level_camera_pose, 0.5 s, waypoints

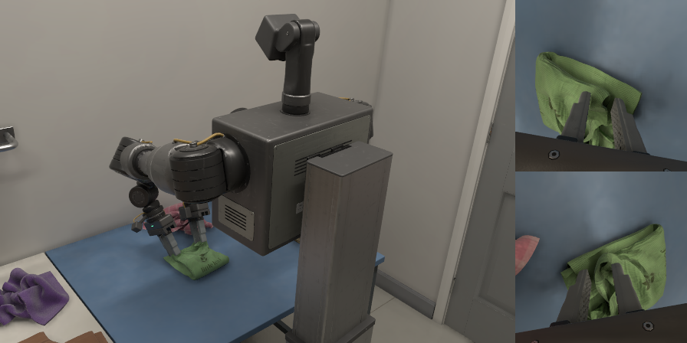R -158 915 1444, 25 86 -45, 65 -50 -58, 26. L -235 914 1364, 46 85 -25, -59 50 63, 26. Base. Camera 1755, 2 41 91, 100 -4 0
R460729611525586455565450442026 L441729591546585475441550563026 B500500500

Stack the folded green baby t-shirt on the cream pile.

R455725617510594468571471436026 L436725596532594490433530568026
